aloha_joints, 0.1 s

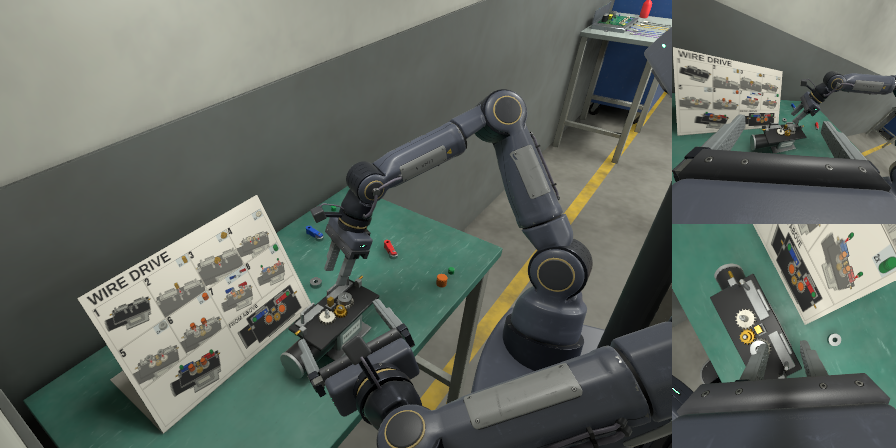R joints 12 34 42 95 141 -54 -7, 510 -68 954, 22 26 -94, 76 -65 0, 46. L joints 28 -17 -6 121 64 72 84, 371 235 1144, 65 -73 -21, -68 -69 26, 110. Torso joints 449. Base. Camera 196 664 1664, 32 -75 -59, -93 -38 -2
[0.484, -0.305, -0.104, 2.114, 1.119, 1.250, 1.464, 1.00, 0.206, 0.587, 0.725, 1.660, 2.466, -0.943, -0.126, 0.41, 0.449, 0.000, 0.000, 0.000]

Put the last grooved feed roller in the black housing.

[0.484, -0.305, -0.104, 2.114, 1.119, 1.250, 1.464, 1.00, 0.175, 0.623, 0.599, 1.603, 2.401, -0.891, 0.096, 0.41, 0.449, 0.000, 0.000, 0.000]
